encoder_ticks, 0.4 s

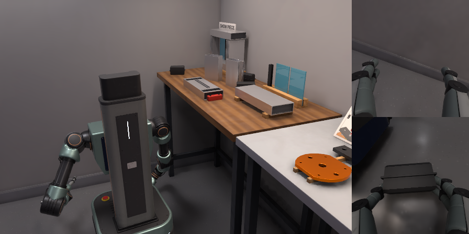R joints 15 10 40 56 -82 -39, 384 -169 39, -16 73 -67, 98 21 0, 93, tips 0 -58 146, 12 53 147, -12 53 147. L joints -45 29 112 58 17 74, 397 342 274, 98 -3 -18, 3 -96 29, 126, tips 0 75 145, 12 -74 147, -12 -74 147. Torso joints 145. Base. Camera -1454 272 1386, 86 -35 -37, -39 -92 -4
2217,2163,2506,2690,1120,1609,93,0,-58,146,12,53,147,-12,53,147,1540,2375,3325,2705,2241,2894,126,0,75,145,12,-74,147,-12,-74,147,145,0,0,2048

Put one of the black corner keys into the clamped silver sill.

2113,2173,2760,2682,1083,1606,78,0,-36,147,12,36,147,-12,36,147,1540,2375,3324,2705,2241,2894,126,0,75,145,12,-74,147,-12,-74,147,145,0,0,2048
